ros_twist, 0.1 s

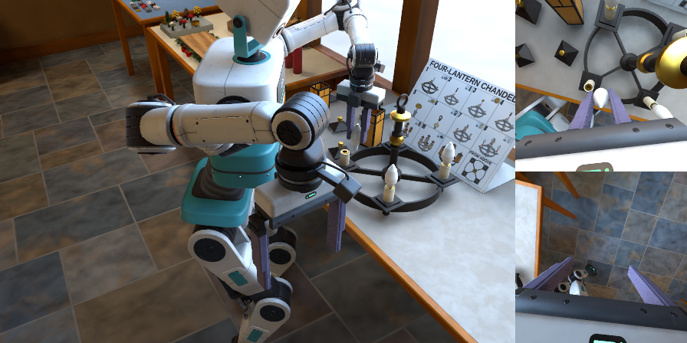R 234 -620 1144, 0 0 -100, -77 -64 0, 128. L 363 75 954, 0 1 -100, 87 -50 -1, 33. Base. Camera 264 -1138 1701, -14 80 -59, 99 13 -5

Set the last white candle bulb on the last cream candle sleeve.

right_twist: {linear: {x: 0.000, y: 0.000, z: 0.000}, angular: {x: 0.00, y: 0.00, z: 0.00}}
right_gripper: {position: 0.128}
left_twist: {linear: {x: 0.004, y: -0.028, z: -0.021}, angular: {x: -0.01, y: -0.01, z: 0.16}}
left_gripper: {position: 0.000}
cmd_vel: {linear: {x: 0.000, y: 0.000}, angular: {z: 0.00}}
